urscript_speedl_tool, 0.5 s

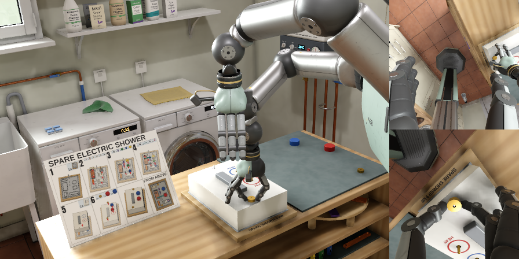R 138 786 1283, 0 100 0, -99 0 13, 23, tips 0 -21 145, 23 77 145, 0 20 146, -23 80 145. L 64 464 1027, 0 100 0, 5 0 100, 126, tips 0 76 145, 23 -74 147, 0 -74 147, -23 -74 147. Base. Camera 903, -2 38 92, 100 6 0

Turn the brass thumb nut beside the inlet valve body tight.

speedl(in_tool([0.001, 0.001, 0.001, 0.01, -0.02, -0.40]), a=5) # right
rq_move(193) # right
set_thumb([0.000, -0.008, 0.000]) # right
set_index([0.000, 0.025, -0.014]) # right
set_middle([0.000, 0.011, 0.001]) # right
set_ring([0.000, 0.030, -0.018]) # right
speedl(in_tool([0.000, 0.000, 0.000, 0.00, 0.00, 0.00]), a=5) # left
rq_move(0) # left
set_thumb([0.000, 0.000, 0.000]) # left
set_index([0.000, 0.000, 0.000]) # left
set_middle([0.000, 0.000, 0.000]) # left
set_ring([0.000, 0.000, 0.000]) # left
set_base([0.000, 0.000, 0.000])
